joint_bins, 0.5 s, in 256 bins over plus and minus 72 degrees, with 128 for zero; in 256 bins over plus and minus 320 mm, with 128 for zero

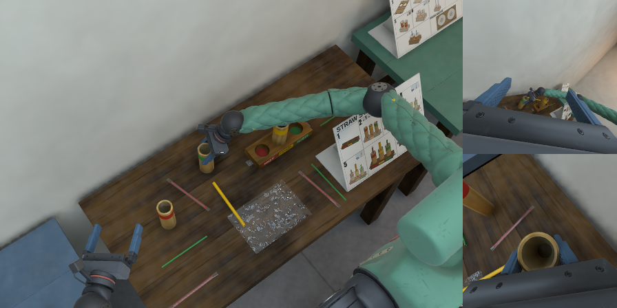R joints 66 21 -88 79 -104 45 -12, 873 119 108, 20 53 -83, 93 -36 0, 55. L joints 6 44 42 120 -72 73 -9, 588 553 606, 69 -72 -7, -66 -67 34, 110. Torso joints 846. Base. Camera 27 617 1876, 39 -29 -87, -60 -80 0

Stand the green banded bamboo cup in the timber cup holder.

133 133 130 136 130 133 131 104 128 128 128 128 128 128 128 255 128 128 128 128
